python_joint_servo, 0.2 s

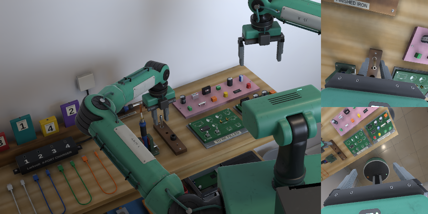R joints 135 18 -108 76 -48 98 -125, 575 -62 334, 0 0 -100, 0 -100 0, 110. L joints 116 35 -124 81 114 -76 57, 684 269 52, 0 0 -100, 36 -93 0, 32. Torso joints 447. Base. Camera -838 337 1283, 79 -4 -61, -11 -99 -8
right.servo_j([2.356, 0.306, -1.880, 1.329, -0.846, 1.719, -2.182])
right.gripper.move(0.110)
left.servo_j([2.020, 0.615, -2.166, 1.410, 1.990, -1.329, 0.998])
left.gripper.move(0.032)
torso.move(0.447)
base.move(0.000, 0.000, 0.000)

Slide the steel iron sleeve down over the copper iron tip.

left.servo_j([2.017, 0.618, -2.166, 1.414, 1.987, -1.325, 1.001])
